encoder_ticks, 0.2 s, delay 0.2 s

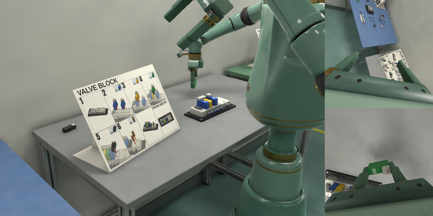R joints 36 73 -60 87 -125 77 -2, 365 -507 93, 0 0 -100, -12 -99 0, 57. L joints 0 75 47 134 120 -118 -78, 361 423 511, 72 2 -69, 36 -87 34, 110. Torso joints 495. Base. Camera 284 1147 624, 14 -91 -38, -99 -15 0
2457,2883,1360,3035,622,2919,2020,57,2043,2897,2584,3573,3417,701,1158,110,495,0,0,2048

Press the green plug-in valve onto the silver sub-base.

2468,2928,1353,3155,602,2946,1966,47,2043,2897,2584,3573,3416,701,1157,110,495,0,0,2048
